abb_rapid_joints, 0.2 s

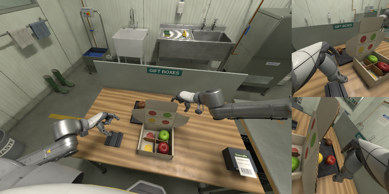R joints 78 54 -111 107 9 -14 76, 617 -76 216, 13 11 -99, 52 84 16, 59, tips 10 0 134, 17 102 136, 7 47 80, -11 43 71. L joints -26 60 -19 141 22 -32 61, 389 269 207, 12 -54 -83, -99 2 -15, 51, tips 11 -5 134, 17 -98 136, 7 -47 80, -11 -43 71. Torso joints 880. Camera 132 20 779, 66 17 -73, 24 -97 0
T_ROB_R: MoveAbsJ [78.0,54.4,-110.6,107.0,8.6,-14.1,75.8], vmax, fine, tool0;
T_ROB_R: g_MoveTo 59.0;
T_ROB_R: Set_thumb [10.3,-0.4,133.5];
T_ROB_R: Set_index [16.5,102.3,135.8];
T_ROB_R: Set_middle [6.9,47.3,80.2];
T_ROB_R: Set_ring [-10.9,43.4,71.0];
T_ROB_L: MoveAbsJ [-26.2,59.9,-18.8,140.8,22.2,-31.5,60.5], vmax, fine, tool0;
T_ROB_L: g_MoveTo 51.5;
T_ROB_L: Set_thumb [11.1,-4.7,134.0];
T_ROB_L: Set_index [16.6,-97.6,135.7];
T_ROB_L: Set_middle [6.6,-47.3,80.2];
T_ROB_L: Set_ring [-10.8,-43.4,70.9];
Set_torso [880.3];

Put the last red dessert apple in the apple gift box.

T_ROB_R: MoveAbsJ [76.8,46.1,-111.3,95.6,10.2,-7.7,72.5], vmax, fine, tool0;
T_ROB_R: g_MoveTo 59.3;
T_ROB_R: Set_thumb [10.0,-1.2,133.5];
T_ROB_R: Set_index [16.5,102.7,135.2];
T_ROB_R: Set_middle [6.9,47.4,79.6];
T_ROB_R: Set_ring [-10.9,43.4,70.9];
T_ROB_L: MoveAbsJ [-26.2,60.0,-18.8,140.8,22.3,-31.4,60.5], vmax, fine, tool0;
T_ROB_L: g_MoveTo 51.8;
T_ROB_L: Set_thumb [10.6,-5.0,134.0];
T_ROB_L: Set_index [16.6,-97.4,135.7];
T_ROB_L: Set_middle [6.6,-47.3,79.8];
T_ROB_L: Set_ring [-10.8,-43.7,70.8];
